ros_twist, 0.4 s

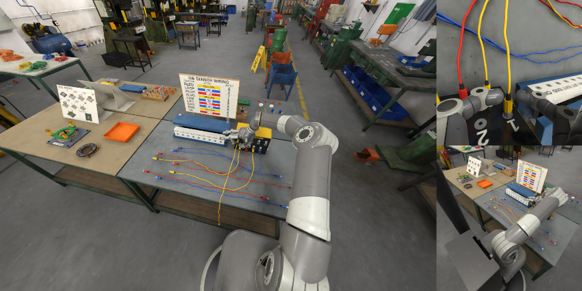R 738 254 113, 1 42 -91, -3 91 42, 18, tips 0 -22 158, 30 124 157, 0 20 160, -30 124 157. Base. Camera 16 179 890, 64 19 -74, 29 -96 0

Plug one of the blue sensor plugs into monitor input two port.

twist: {linear: {x: -0.048, y: -0.009, z: 0.057}, angular: {x: -0.15, y: 0.01, z: -0.02}}
gripper: {position: 0.018}
thumb: {thumb_x: 0.000, thumb_y: 0.000, thumb_z: 0.000}
index: {index_x: 0.000, index_y: 0.002, index_z: 0.000}
middle: {middle_x: 0.000, middle_y: 0.000, middle_z: 0.000}
ring: {ring_x: 0.000, ring_y: 0.000, ring_z: 0.000}
cmd_vel: {linear: {x: 0.000, y: 0.000}, angular: {z: 0.000}}
